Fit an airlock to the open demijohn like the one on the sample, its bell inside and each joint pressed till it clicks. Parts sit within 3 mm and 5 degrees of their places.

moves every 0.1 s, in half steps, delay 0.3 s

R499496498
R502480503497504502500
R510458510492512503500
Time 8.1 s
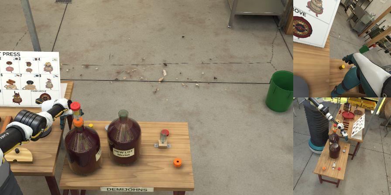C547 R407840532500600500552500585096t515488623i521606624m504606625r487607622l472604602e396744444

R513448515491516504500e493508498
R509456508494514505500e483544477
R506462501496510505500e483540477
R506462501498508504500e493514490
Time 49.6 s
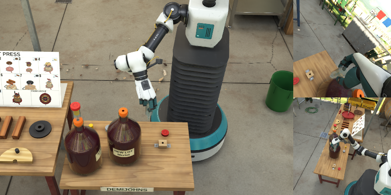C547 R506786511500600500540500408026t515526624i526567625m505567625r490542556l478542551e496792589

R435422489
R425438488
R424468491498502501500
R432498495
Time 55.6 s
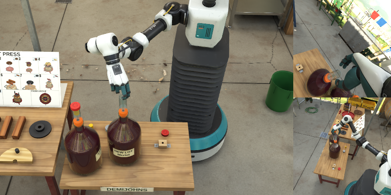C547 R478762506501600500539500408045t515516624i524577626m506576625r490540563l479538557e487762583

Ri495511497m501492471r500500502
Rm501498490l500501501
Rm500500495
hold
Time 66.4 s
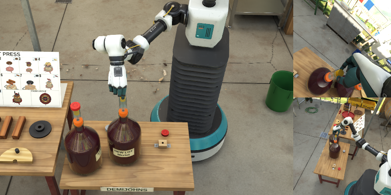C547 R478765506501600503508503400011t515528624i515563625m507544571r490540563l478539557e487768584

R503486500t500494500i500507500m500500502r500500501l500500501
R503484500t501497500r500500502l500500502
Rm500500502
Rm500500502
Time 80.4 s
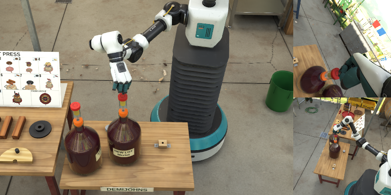C547 R478761506488599492549499413000t525547582i517550625m506543579r490540569l478539565e487766584

R499516498m500500499
R500514500i499502501
R503512500
R503520500
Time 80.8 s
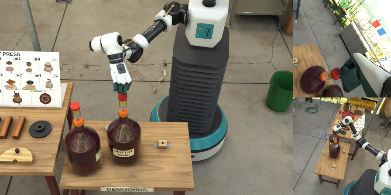C547 R478763506488599492549499413000t521545580i518546624m506543575r490540566l478539560e487767584

R501528502
R500534500i499504501
hold
R500532500i499504501
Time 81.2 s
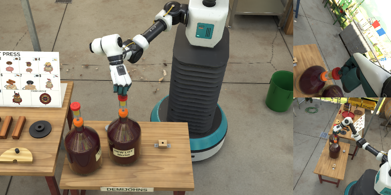C547 R478765505487599490549498413000t521544580i518545624m506543574r490540566l478539560e486768585

hold
hold
R499512506i499506502
R500492507
R510472500i499506502
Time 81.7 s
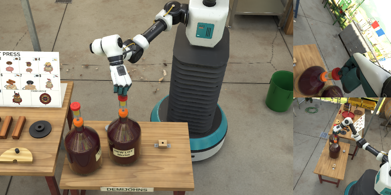C547 R478765505487599489549497413000t521543581i518543623m506543574r490540566l478539560e486768585

R524456489500500500500i499507502
R544454475i499503501
R559468462i500501500
R563480454
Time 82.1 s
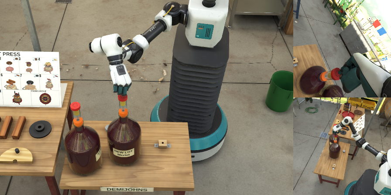C547 R479762505488599492549499413000t521544580i517547624m506543574r490540566l478539560e487767584

R563484454
R560486456i500502501
R558486457i500502501
R550488466
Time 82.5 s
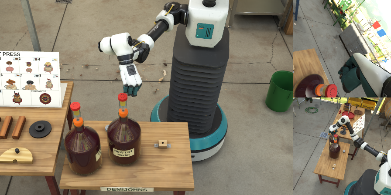C547 R491757496488599492549499413000t521544580i518546624m506543574r490540566l478539560e494761577

R540490473
R524492485
hold
hold
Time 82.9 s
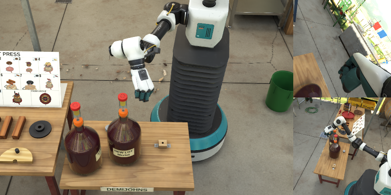C547 R502755487488599492549499413000t521544580i518548625m506543574r490540566l478539560e503756571

hold
hold
hold
Rt500500508i499509502m500500504r500500501
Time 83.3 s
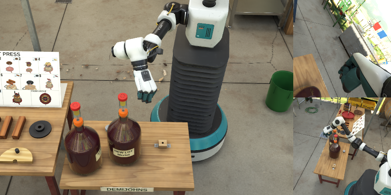C547 R503754486488599492549499413000t521544580i518548625m506543574r490540566l478539560e505755570

Rt498492529i499528504m499502520r500498514l501498505
Rt496468543i501544503m498522542r499507538l500500526
Rt495449534i503545499m498555545r497544553l497525546
Rt496454516i504535496m499553530r498561541l493559539
Rt498471500i503520495m500541509r499553518l494563517
Rt499488498m500519500r500531500l498539498
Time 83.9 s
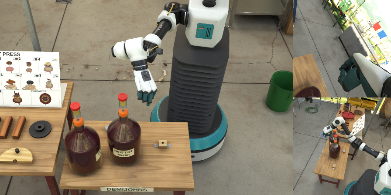C547 R503754486488599492549498413006t519537608i517569629m505546596r490538582l479536568e505755570

Rr500514498l500515494
Rl500506497
hold
hold
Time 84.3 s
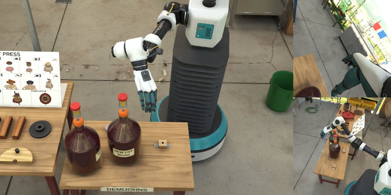C547 R503754486488599492549498413096t515490624i521601626m504603626r488600623l472598606e505755570

hold
hold
hold
hold
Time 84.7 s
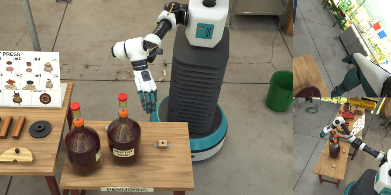C547 R503754486488599492549498413096t515488623i521601626m504606625r488607622l472604603e505755570

hold
hold
hold
hold
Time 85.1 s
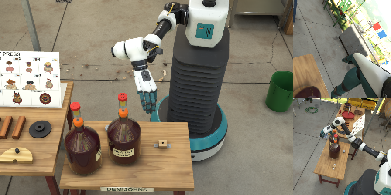C547 R503754486488599492549498413096t515488623i521601626m504606625r488607622l472604602e505755570

hold
hold
hold
hold
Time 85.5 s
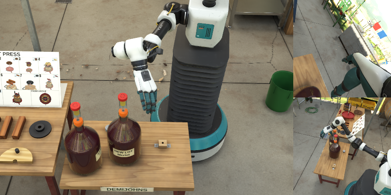C547 R503754486488599492549498413096t515488623i521601626m504606625r488607622l472604602e505755570

done
